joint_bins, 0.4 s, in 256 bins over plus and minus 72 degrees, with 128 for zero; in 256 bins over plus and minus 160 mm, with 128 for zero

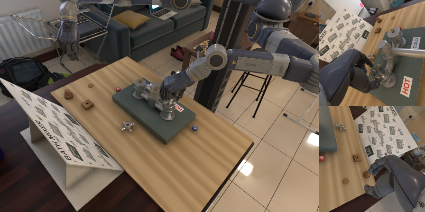R joints 55 83 -71 58 101 -76 -47, 599 -359 189, 0 0 -100, 70 71 0, 33, tips 15 23 125, 24 71 126, 6 71 125, -10 40 66, -21 39 60. L joints 50 93 -93 110 80 -49 20, 469 88 163, 1 -4 -100, -72 70 -4, 24, tips 15 -20 124, 15 -74 126, 6 -43 73, -10 -41 63, -22 -40 58. Torso joints 649. Base. Camera 938 414 713, -53 -43 -73, -68 73 7

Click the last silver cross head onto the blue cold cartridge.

128 128 128 128 128 128 128 88 128 128 128 128 128 128 128 128 128 128 128 128 128 128 128 128 131 132 128 132 125 127 64 128 128 128 128 128 128 128 128 128 128 128 129 128 128 129 128 128 128 128
